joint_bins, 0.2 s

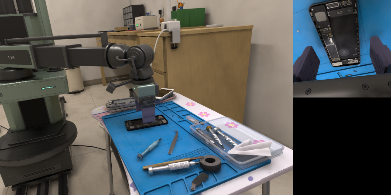R joints -39 154 157 0 -90 -44, 605 443 42, 0 0 -100, -99 13 0, 86. Torso joints 225. Camera 1170 236 303, -88 34 -33, 38 92 -7

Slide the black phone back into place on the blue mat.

128 128 128 128 128 128 233 116
